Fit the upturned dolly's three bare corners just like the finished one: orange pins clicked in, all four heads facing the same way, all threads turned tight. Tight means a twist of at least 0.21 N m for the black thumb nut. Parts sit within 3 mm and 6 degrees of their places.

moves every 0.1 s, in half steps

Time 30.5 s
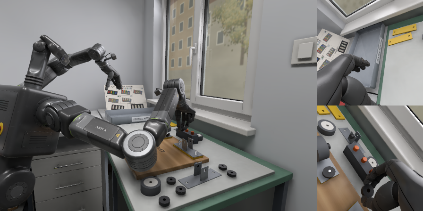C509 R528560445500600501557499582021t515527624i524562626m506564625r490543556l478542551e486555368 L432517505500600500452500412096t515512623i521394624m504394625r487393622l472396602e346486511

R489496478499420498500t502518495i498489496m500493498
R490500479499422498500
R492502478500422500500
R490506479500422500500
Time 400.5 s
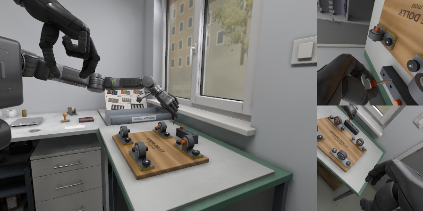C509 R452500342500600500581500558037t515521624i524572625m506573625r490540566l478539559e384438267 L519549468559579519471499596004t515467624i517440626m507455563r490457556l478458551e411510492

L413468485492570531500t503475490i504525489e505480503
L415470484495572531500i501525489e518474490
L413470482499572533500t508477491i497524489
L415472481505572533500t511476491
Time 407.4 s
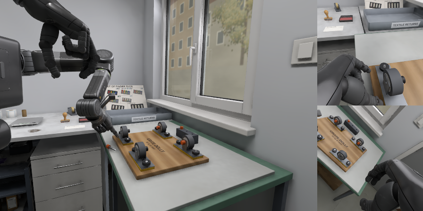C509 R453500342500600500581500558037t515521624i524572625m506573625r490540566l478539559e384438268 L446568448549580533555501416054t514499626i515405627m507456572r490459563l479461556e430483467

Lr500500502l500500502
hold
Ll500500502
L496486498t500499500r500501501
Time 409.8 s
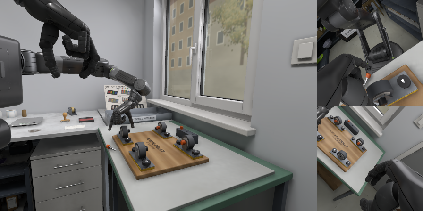C509 R453500342500600500581500558037t515521624i524572625m506573625r490540566l478539559e384437268 L454564452500600500590500543069t515510623i515396624m507456574r490460566l479461559e415489491

hold
hold
hold
hold
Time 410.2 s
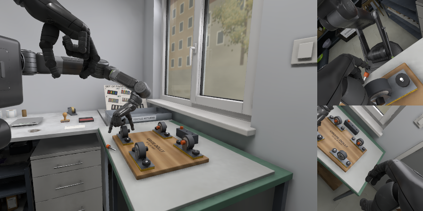C509 R453500342500600500581500558037t515521624i524572625m506573625r490540566l478539559e384437268 L454565452500600500590500543069t515510623i515396624m507456574r490460566l479461559e415489491

hold
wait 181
L497482500t500492501i500507501
L497464500t500487501i500513501
L497446500499494498500t500485501i500514501
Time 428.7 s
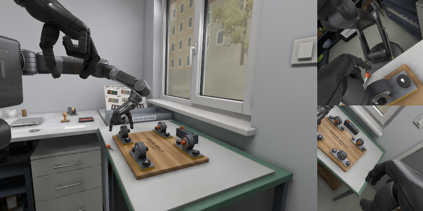C509 R453500342500600500581500558037t515521624i524572625m506573625r490540566l478539559e384437268 L454562452500600500590500543058t515503624i515403625m507456574r490460566l479461559e415488492

L496442498499488498500t500488500i500512500
L492450491497484500500t500488500i500512500
L483468480497480500500t500487500i500511500e483484517
L468486459496472498500t500488500i500512500e474490525
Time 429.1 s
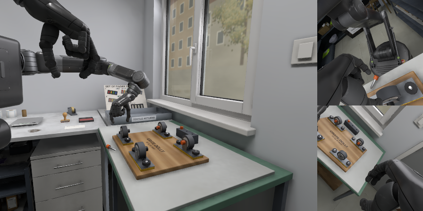C509 R453500342500600500581500558037t515521624i524572625m506573625r490540566l478539559e384438268 L453553450501600498585500553035t515487625i515419626m507456574r490460566l479461559e411484495

L455496444496464495500t500490500i500511500e461494534
L451502440495462494500t500493500i500505500e459498532
L455510444495464494500t500498500i500504500
L469532461493466495500t500501500
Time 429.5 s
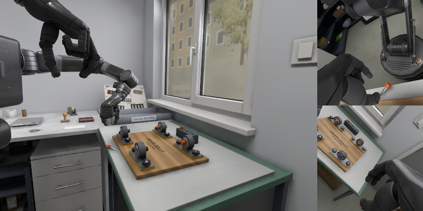C509 R452500342500600500581500558037t515521624i524572625m506573625r490540566l478539559e384437268 L444553439505600497569499573020t515478625i516428626m507456574r490460566l479461559e404484501

L482550479495468497500t500494498i500510498m500500499r500500499l500500499
L492552494496474495500t500498500i500501500m499500500r499500500l501500500
L496544498497478497500
L500526500r500500501l500500501
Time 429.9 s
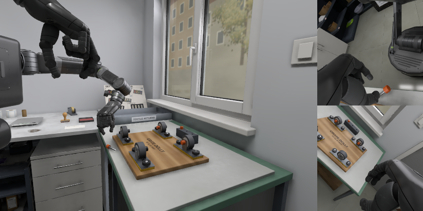C509 R453500342500600500581500558037t515521624i524572625m506573625r490540566l478539559e384437268 L441564436508600495553500585017t515476624i516432625m506456574r490460566l479461559e400488505

L500508500499496498500i499498500
hold
hold
L499516498501500502500
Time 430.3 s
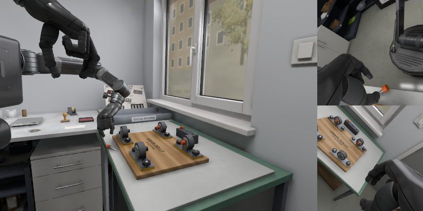C509 R452500342500600500581500558037t515521624i524572625m506573625r490540566l478539559e384437268 L442565436509599495552500586018t515476625i515430625m506456574r490460566l478461560e400489505

L500534497e513508491
L502542499503498503500e516512488
L503536497e516512488
L502522499501500502500
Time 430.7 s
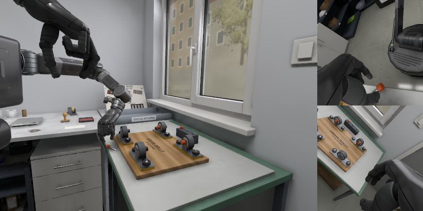C509 R453500342500600500581500558037t515521624i524572625m506573625r490540566l478539559e384437268 L442572436507600496551500586018t515476625i515430625m506456574r490460566l478461560e403491503

L500508500
hold
hold
L499506498
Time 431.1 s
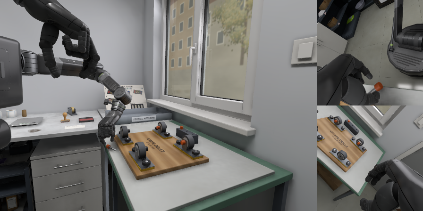C509 R452500342500600500581500558037t515521624i524572625m506573625r490540566l478539559e384437268 L442574436507600496551500586018t515476625i515430625m506456574r490460566l478461560e403492502

L499516498500502503500
L498522501
L498520501500502503500
L498516501
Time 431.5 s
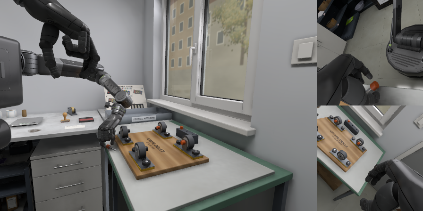C509 R453500342500600500581500558037t515521624i524572625m506573625r490540566l478539559e384437268 L442578436505600496552501585018t515476625i515430625m506456574r490460566l478461560e404494501

L499512498
L499506498
hold
hold
Lt500496500i500503500
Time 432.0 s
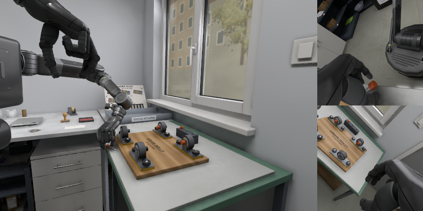C509 R452500342500600500581500558037t515521624i524572625m506573625r490540566l478539559e384437268 L442580436505600496552501585018t515476625i515430625m506456574r490460566l478461560e405495501

Lt500494500i500505500
Lt500494500i500505500
Lt500495500i500505500
Lt500495500i500505500
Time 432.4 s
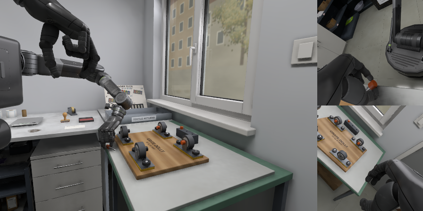C509 R452500342500600500581500558037t515521624i524572625m506573625r490540566l478539559e384437268 L442580436505600496552501585008t515469625i515436626m506456574r490460566l478461560e405495501

Lt500495500i500506500
Lt500495500i501506500
Lt500495498i501506498
Lt501485494i502515494m501500497r500500497l501500498
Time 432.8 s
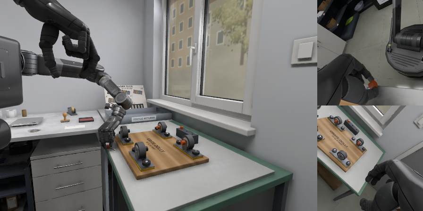C509 R452500342500600500581500558037t515521624i524572625m506573625r490540566l478539559e384437268 L442580436505600496552501585005t515468625i516439626m506456574r490460566l478461560e405495501

Lt503476490i504523490l501500497
Lt503474490i504523490m500500497r500500497
Li504524490m500500497r500500497l501500497
Li500524489m500500497r500500497
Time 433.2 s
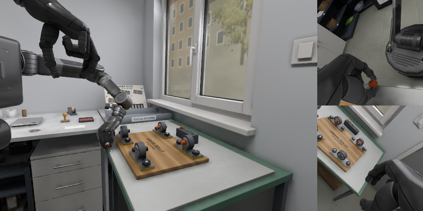C509 R453500342500600500581500558037t515521624i524572625m506573625r490540566l478539559e384437268 L442580436505600496552501585002t512465623i520440626m506456570r490460562l479461556e405495501

Lt507477491i498524489m500500497r500500497l500500498
L500496500m500500497r500500497l500500498
L500494500
L500488500t506475490i505523490m500500497r500499497l500499498
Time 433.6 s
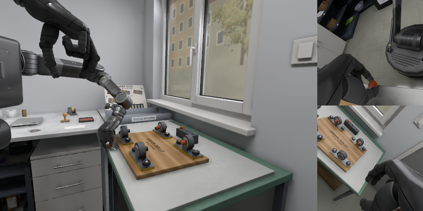C509 R453500342500600500581500558037t515521624i524572625m506573625r490540566l478539559e384437268 L442579436505600496552501585003t516466624i515440625m506456567r490460559l479461554e405495501

L497476500
L497458500502496499500t503475490m500500497l500499498
L497434503500484497500e470468523
L497412505498468494500m500499498r499499499l500499499e451456535
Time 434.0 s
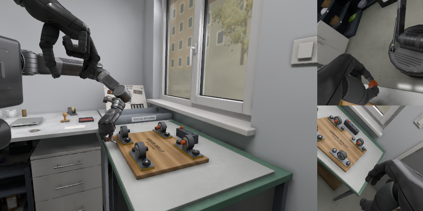C509 R453500342500600500581500558037t515521624i524572625m506573625r490540566l478539559e384437268 L442569436507600497546500589003t517466624i516440625m507456564r490459557l479459552e402491503

L495392507496458493500e435454541
L494382508496452493500e422464541
Re500500500 L494384508496454493500t501475490r500498499l500499499e427470534
L494398508499460493500
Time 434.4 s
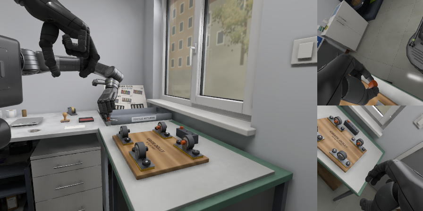C509 R452500342500600500581500558037t515521624i524572625m506573625r490540566l478539559e384437268 L441546438514599497515501599004t517466624i516440625m507455563r490457556l478458551e387483512

L493428514499468496500
L494452521499474496500
L492492525500478497500
L492524525502478496500
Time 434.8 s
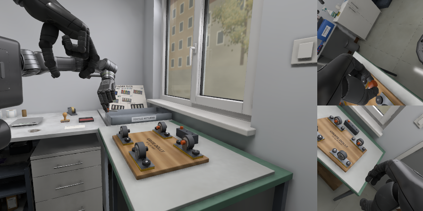C509 R452500342500600500581500558037t515521624i524572625m506573625r490540566l478539559e384438268 L440539442517599500496500600004t517466624i516440625m507455563r490457556l478458551e377483515

L493560519502470496500
L496586511500464494500
L497600505502460493500
L498600504503460492500
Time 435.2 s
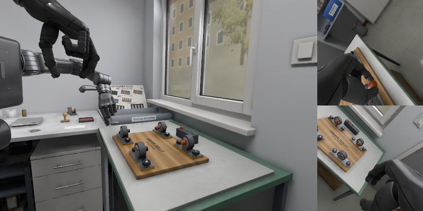C509 R452500342500600500581500558037t515521624i524572625m506573625r490540566l478539559e384438268 L440557445520598506470500595004t516466624i516440625m507455563r490457556l478458551e372487517

L497580503502466493500
L497554500500478494500e509508498
L499526498500488497500e509500498
hold
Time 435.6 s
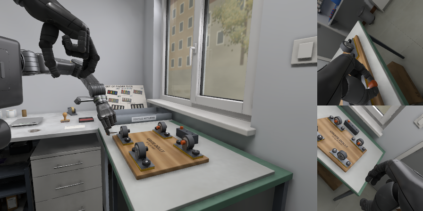C509 R452500342500600500581500558037t515521624i524572625m506573625r490540566l478539559e384438268 L439567446522597510457501590004t516466624i516440625m507455563r490457556l478458551e373489517

hold
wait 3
L502500499
hold
hold
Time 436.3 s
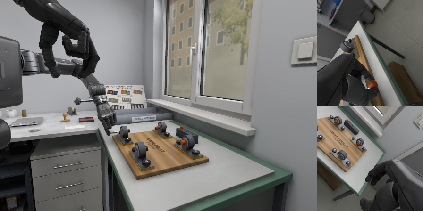C509 R452500342500600500581500558037t515521624i524572625m506573625r490540566l478539559e384438268 L439567446522597510457501590004t516466624i516440625m507455563r490457556l478458551e373489516

L500498500
hold
L501498502500502500500t500475490
L505498503501508502500
L510498505500514503500
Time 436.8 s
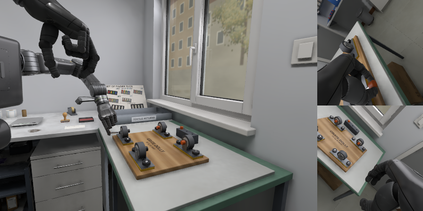C509 R452500342500600500581500558037t515521624i524572625m506573625r490540566l478539559e384438268 L440567446521597509460500592004t514466624i516440625m507455563r490457556l478458551e374489516

L511498504500512503500e509502498
L511498504t504476490e504506499
L508498503
L510498505
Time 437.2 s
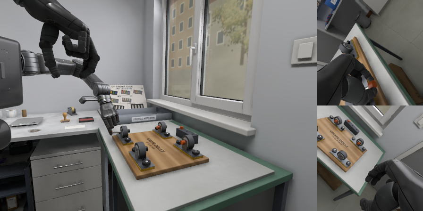C509 R452500342500600500581500558037t515521624i524572625m506573625r490540566l478539559e384438268 L442567447521597508464500593004t514466624i516440625m507455563r490457556l478458551e375489516

L510498505
L511498504
hold
hold
hold
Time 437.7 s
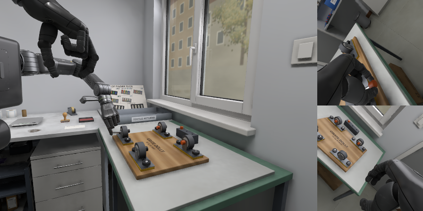C509 R452500342501600500581500558037t515521624i524572625m506573625r490540566l478539559e384438268 L443567447520598508464500593004t515466624i516440625m507455563r490457556l478458551e375489516

L504498502
L500498500
L495498497t504475490
L493498495
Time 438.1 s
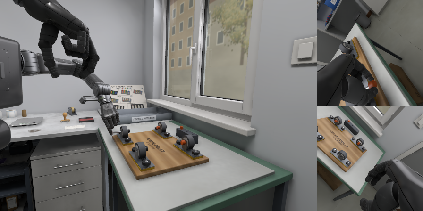C509 R452500342500600500581500558037t515521624i524572625m506573625r490540566l478539559e384438268 L442567447521597508464500593004t514466624i516440625m507455563r490457556l478458551e375489516

L493498495
hold
hold
hold
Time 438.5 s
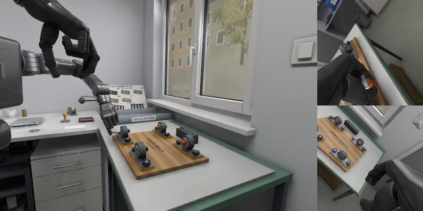C509 R452500342500600500581500558037t515521624i524572625m506573625r490540566l478539559e384438268 L441567446521597508464500593004t514466624i516440625m507455563r490457556l478458551e375489516

R504516505510492505500
R508536512519482513500
R512554516526476518500
R514558517528474518500
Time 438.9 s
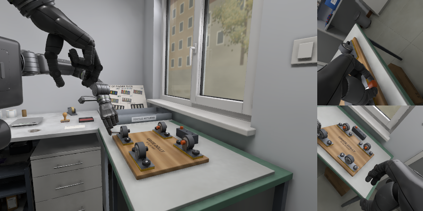C509 R453506345493599510575499567037t515521624i524572625m506573625r490540566l478539559e390446264 L441567447521597508463500593004t514466624i516440625m507455563r490457556l478458551e374489516

R513554518527474516500
R510542515523478514500 Lt506475490
R505524509
R500508503505496503500
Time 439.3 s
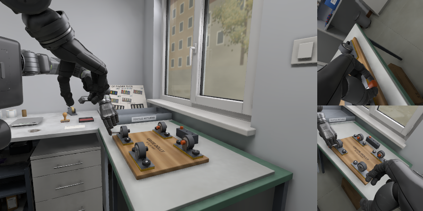C509 R455516348480595523564495576037t515521624i524572625m506573625r490540566l478539559e398459262 L442567446521597508463500593004t516466624i516440625m507455563r490457556l478458551e374489516

L497498500
hold
hold
hold
R500498497
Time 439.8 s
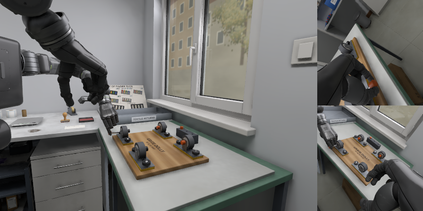C509 R455515349480595524564494577037t515521624i524572625m506573625r490540566l478539559e398459262 L441567446521597508463500593004t517466624i516440625m507455563r490457556l478458551e374489516

Lt502475490
R500498497
hold
R499500498
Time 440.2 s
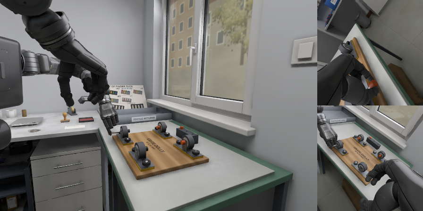C509 R455516348480595524564494576037t515521624i524572625m506573625r490540566l478539559e398459262 L441567446521597508463500593004t517466624i516440625m507455563r490457556l478458551e374489516

hold
L500498500
L503498500
L507498502
L507498502
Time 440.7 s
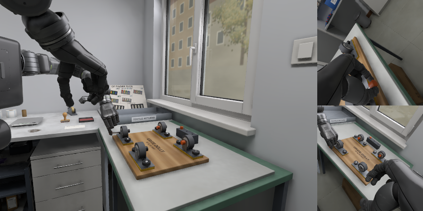C509 R455516348480595524564494576037t515521624i524572625m506573625r490540566l478539559e398459262 L442567447521597508463500593004t517466624i516440625m507455563r490457556l478458551e375489516

L507498502
L504498502t501475490
L504498502
hold
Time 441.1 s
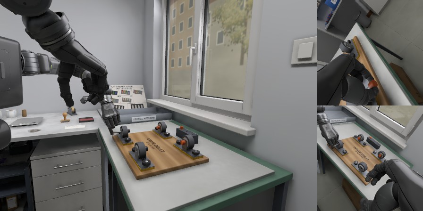C509 R455516348480595524564494576037t515521624i524572625m506573625r490540566l478539559e398459262 L443567447521597508463500593004t516466624i516440625m507455563r490457556l478458551e375489516

hold
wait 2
L500498500
L503498503
L504498505
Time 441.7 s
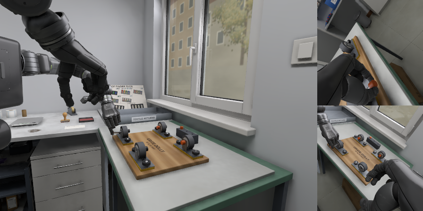C509 R455516348480595524564494576037t515521624i524572625m506573625r490540566l478539559e398459262 L444567448521597508463500593004t516466624i516440625m507455563r490457556l478458551e376489516

L504498502497500500500
L501500502488500495500
L501500504480500489500
L501498507475500487500
